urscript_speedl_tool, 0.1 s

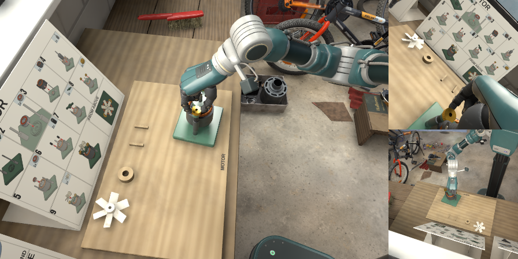R 20 582 459, 0 100 0, -100 0 -9, 10, tips 15 30 124, 16 64 126, 6 45 69, -10 41 62, -22 41 57. Camera 721, 2 83 56, 100 -3 0

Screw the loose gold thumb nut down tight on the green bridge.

speedl(in_tool([0.000, 0.000, 0.000, 0.00, 0.00, 0.00]), a=5)
rq_move(212)
set_thumb([-0.002, -0.016, 0.004])
set_index([0.005, 0.022, 0.003])
set_middle([0.000, 0.000, 0.000])
set_ring([0.000, 0.000, 0.000])
set_little([0.000, 0.000, 0.000])
